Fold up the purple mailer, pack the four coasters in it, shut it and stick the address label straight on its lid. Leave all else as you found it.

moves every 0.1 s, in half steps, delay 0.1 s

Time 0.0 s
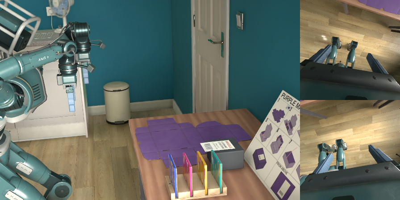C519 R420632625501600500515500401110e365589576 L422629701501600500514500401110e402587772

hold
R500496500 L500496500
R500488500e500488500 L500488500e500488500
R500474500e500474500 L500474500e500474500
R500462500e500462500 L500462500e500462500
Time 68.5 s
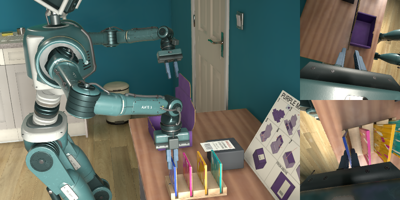C519 R510670568500600500599500513009e447596530 L520637721512586451402503481026e445598779

R494400546
R491428584500502500500
R493458613503514505500e563516531
R498476627506528508500e580520545
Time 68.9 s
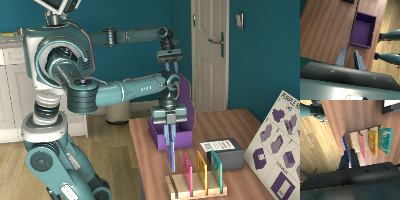C519 R509651577500600500599500512008e449594531 L520637721512586451402503481026e445598779

R505492632508544512500
R510500638509556514500
R512504638511562515500
R512504638513564515500
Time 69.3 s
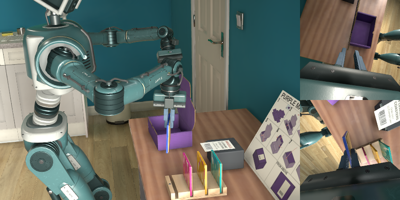C519 R510648604493600506598508484008e467599542 L520637721512586451402503481026e445598779

R510504638513564515500e563524578
R506504637511564515500
R504504636511564515500
R502506638511564515500
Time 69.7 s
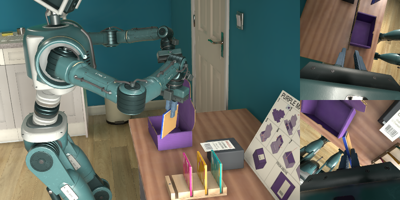C519 R512649630488598517583520448008e481605559 L520637721512586451402503481026e445598779

R500506637511562515500
R500508637513562515500
R498508637513564513500e522522585
R496508628511560513500e517518582
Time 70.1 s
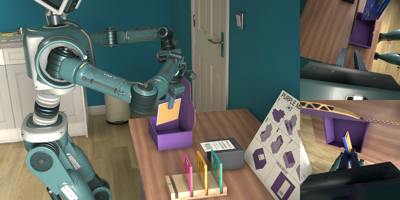C519 R512650663488594532544534417008e489611577 L520637721512586451402503481026e445598779

R496504581508538508500e509512553 Le500492502
R499502531
hold
R501500496500500500500
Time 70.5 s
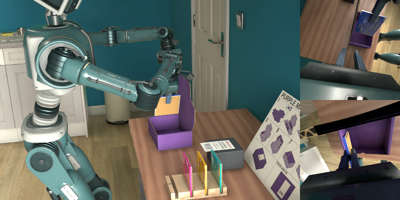C519 R511652681493591540516541410008e491614589 L520637721512586451402503481026e445597780

R500506500500500500508
R501536513
R501572523
R500590529
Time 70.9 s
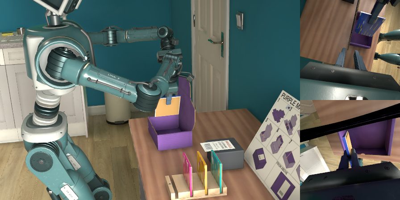C519 R512654682493591540516541410009e490615590 L520637721512586451402503481026e445597780

R500588529
R500564518
R501540504
R503522488
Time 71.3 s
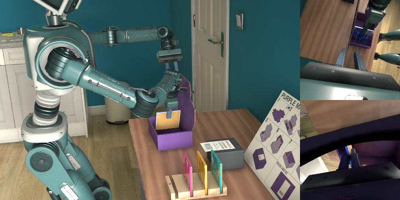C519 R512672687492591540516541410009e488623595 L520637721512586451402503481026e445597780

R504516474
R505516466
R509524461e494500470
R507534459496500501508
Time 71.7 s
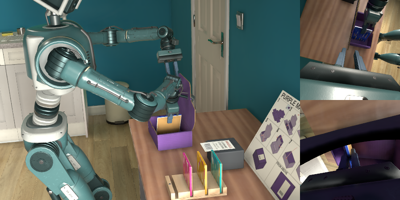C519 R512676683493591542516542411009e486625592 L520637721512586451402503481026e445597780

R507540459494500501508
R507546461492500500508
R505550468492500500508
R504552474490502500508
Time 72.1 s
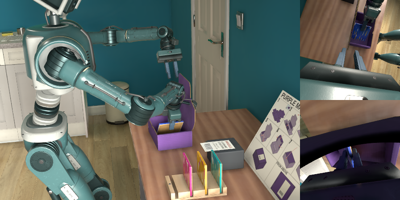C519 R514680677492589544517545412018e484626586 L520637721512586451402503481026e445597780

R500552480490502500508
R499550485490500500508
R498546489489500502508
R497534495489500502508
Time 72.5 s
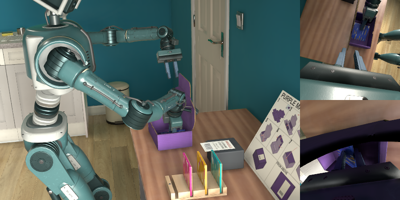C519 R515686673493589545517545412028e482628583 L520637721512586451402503481026e445597780

R496522499490500500508
R496514499492500500508
R498508500494500501508
hold
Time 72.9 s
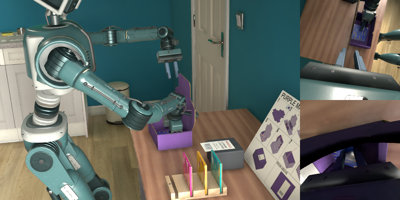C519 R515690672493590542516543411031e482629584 L520637721512586451402503481026e445597780

hold
R498504498496500499511
R499500496
R500494492
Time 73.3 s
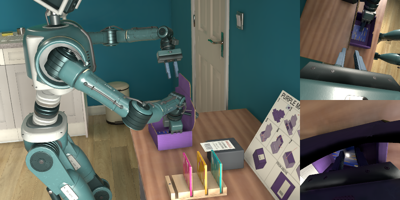C519 R515690672493591541516542411040e482629585 L520637721512586451402503481026e445597780

R500480492
R497452493
R493428486500496500487
R490412461497478495500
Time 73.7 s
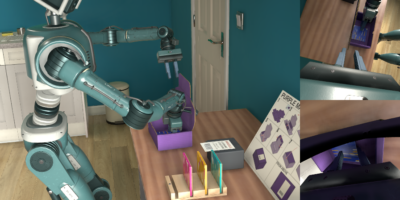C519 R514685670493591540516541410042e483627583 L520637721512586451402503481026e445597780

R490410434492460490500e512444447
R495422413490450488500
R500440400490448490500
R505464384490448490500
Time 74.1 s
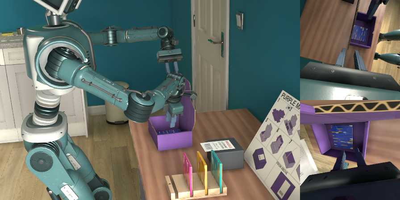C519 R513667658490594534540535415029e484617572 L520637721512586451402503481026e445597780

R512480376490448488500
R514488372490448488500
R514490372490448490500
R515490370490448488500e461466438
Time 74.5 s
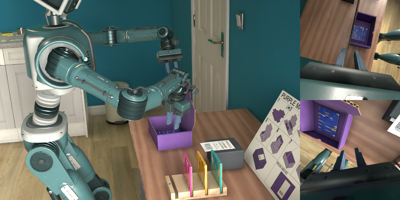C519 R514661633488597523571525434029e479610558 L520637721512586451402503481026e445597780

R515490370490448488500e458464441
R514490372490448488500e457468447
R516490372490448488500e454472451
R518494373490448488500e453472455
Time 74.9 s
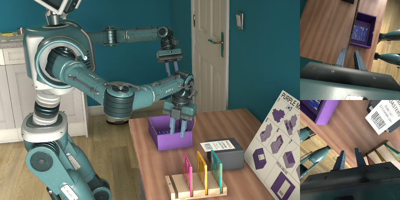C519 R517659606490599512592514464029e470603545 L520637721512586451402503481026e445597780

R518498373490450488500
R520506373490450488500
R518512383490452488500
R512510427494468492500
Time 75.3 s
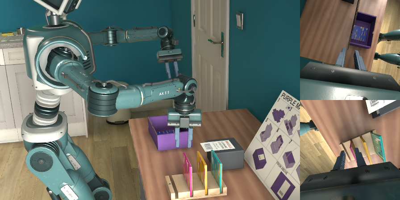C519 R521659579496600503600504499029e460598537 L520637721512586451402503481026e445597780

hold
R502500500
hold
R500500500
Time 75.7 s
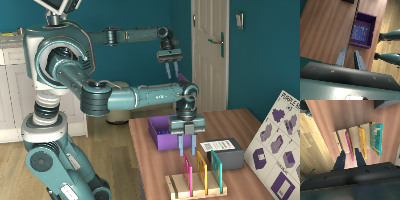C519 R522660569499600500599501513029e456597535 L520637721512586451402503481026e445597780

hold
R500512498
R501536494500502498500
R500552492
R499552496
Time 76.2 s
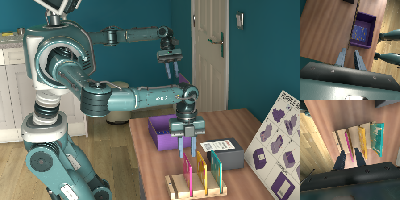C519 R522663569500600500599500512029e456598535 L520637721512586451402503481026e445597780

R500542500500500500492
R500526500
R500514498500500500472
hold
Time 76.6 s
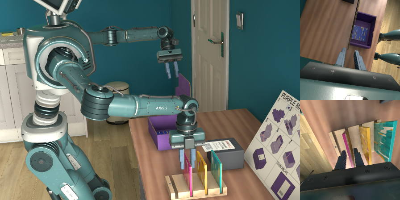C519 R522672568500600500599500512021e457600535 L520637721512586451402503481026e445597780

hold
hold
R498492502
R498480502
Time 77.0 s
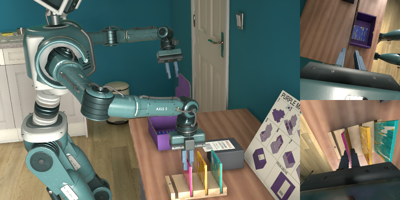C519 R523673568500600500599500512009e457600536 L520637721512586451402503481026e445597780

R500446502
R500406502
R496392526
R492412564
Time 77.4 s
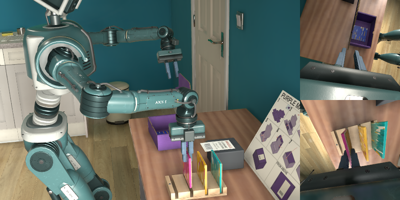C519 R522662568500600500599500512009e456597534 L520637721512586451402503481026e445597780

R490444598502508502500e540496523
R487468620503520507500e554504535
R487484630506536510500
R486496634510552512500
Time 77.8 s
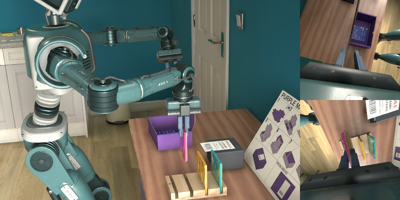C519 R520648586498600501600502505008e463596539 L520637721512586451402503481026e445597780

R488500637511560515500
R488502637513562515500
R486504636513562515500e551522565
R484506636511564515500e546522568
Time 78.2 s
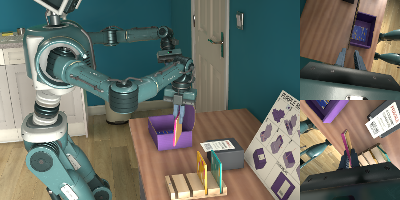C519 R518648615491599511593512467008e476601551 L520637721512586451402503481026e445597780

R484504636511564515500e542522569
R482504635513562515500e536524569
R482506633513562515500e531526573
R484508634513564515500e526526576
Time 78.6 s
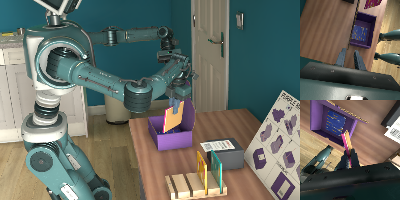C519 R515649644488596524567526431008e485606566 L520637721512586451402503481026e445597780

R488508637513564515500
R492508636513564515500
R495506605510550512500
R498502553
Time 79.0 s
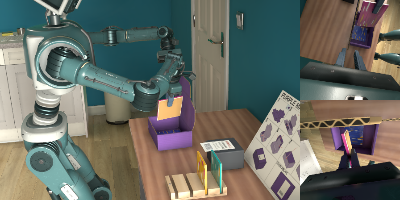C519 R512651673491592537527538412008e490612583 L520637721512586451402503481026e445597780

R502500511502506500500
hold
hold
hold
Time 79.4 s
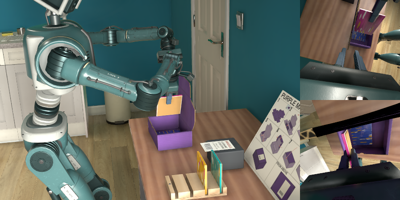C519 R512652679493591540516541410008e491613588 L520637721512586451402503481026e445597780

R497532512500500500508
R495566523
R491584531
R491576529
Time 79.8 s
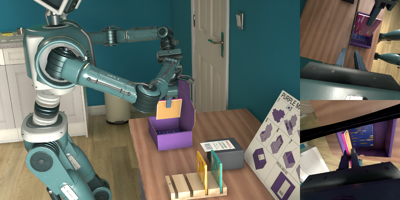C519 R511658682492591540516541410009e490616590 L520637721512586451402503481026e445597780

R494558519e492520517
R499538504
R503522488
R504518474 L500500500
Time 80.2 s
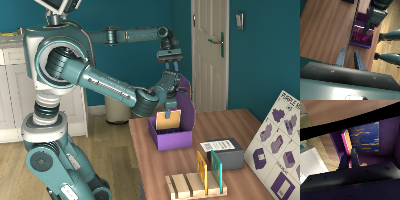C519 R510671686493591540516540410009e488621593 L520637721512586451402503481026e445597780

R507516467
R507522461
R505534458
R505542460496500501508
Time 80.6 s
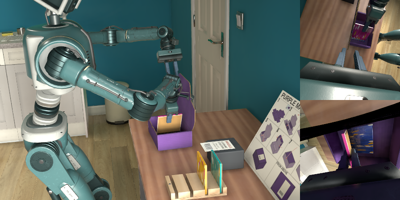C519 R511674680493590542516543411011e486623588 L520637721512586451402503481026e445597780

R506548462492500500508
R505552468490500500508
R504554472490500500508
R501554478490500500508
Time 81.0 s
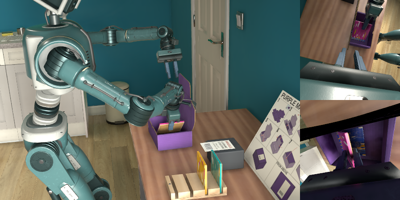C519 R513679674493589545516545412020e484625583 L520637721512586451402503481026e445597780

R500552482488500499508
R499548487485500501508
R495538493487500501508
R495528495487500501508
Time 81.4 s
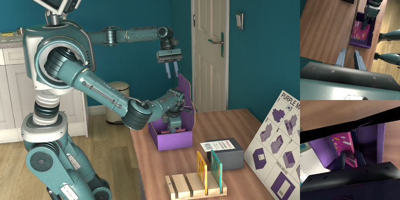C519 R514685671493589545517545412030e482627581 L520637721512586451402503481026e445597780

R495520495487500501508
R496512499492500500508
R496510499
R498508500494500501508
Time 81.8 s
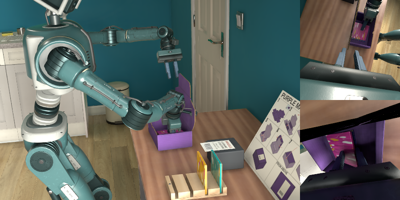C519 R513687671493590542516543411034e482628582 L520637721512586451402503481026e445597780

hold
R498508500
hold
R498506500496498499511
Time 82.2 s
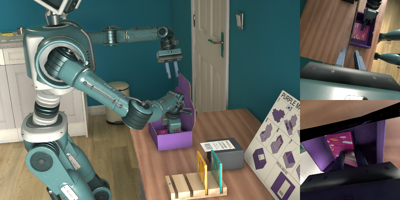C519 R513688671493591541516542411034e482628582 L520637721512586451402503481026e445597780

R498504498
R501496496498500500500
R501490494
R501482494
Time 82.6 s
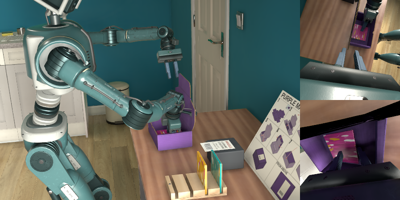C519 R513688670493591540516541410045e482628582 L520637721512586451402503481026e445597780

R497458493e509478486
R492434488500498500485
R493418466497482497500
R499414438494464492500
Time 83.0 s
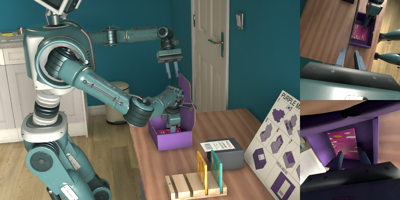C519 R512680669493591540517541410040e483624579 L520637721512586451402503481026e445597780

R509426416492452488500
R516446399490448488500
R525468389490448490500
R533480382490450488500
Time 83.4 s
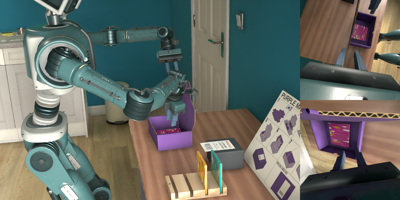C519 R514664652489594532546533418030e484614569 L520637721512586451402503481026e445597780

R537488379490450488500e481466449
R537490379490448488500e480466452
R537492379490448488500e477472456
R538492377490448488500e476474460
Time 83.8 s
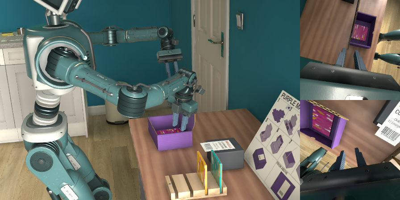C519 R521661627488597521576523439030e479607557 L520637721512586451402503481026e445597780

R537490379489450487500
R539490380489450487500
R535494379490448488500
R533498378490448488500
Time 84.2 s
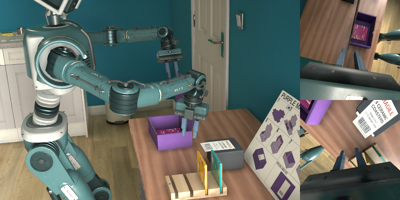C519 R528659601491599510594512469030e474602549 L520637721512586451402503481026e445597780

R527504379491448486500
R522510382491450486500
R514510419494466490500
R505504466
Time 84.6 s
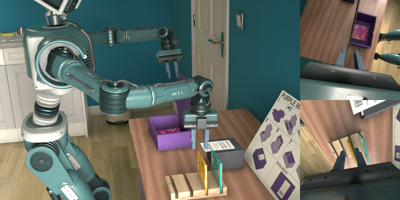C519 R534659575498600502600501505030e467599542 L520637721512586451402503481026e445597780

R500500498498496500500
hold
R500502502
R500520500
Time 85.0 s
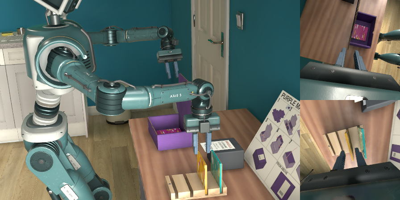C519 R535660571500600500599500512030e466599541 L520637721512586451402503481026e445597780

R500544502
R500554502e503510505
R500550500500500500491
R500536498
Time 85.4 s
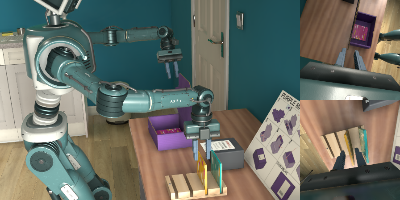C519 R535667571500600500599501512030e467601542 L520637721512586451402503481026e445597780

R500524500500500500475
hold
hold
hold
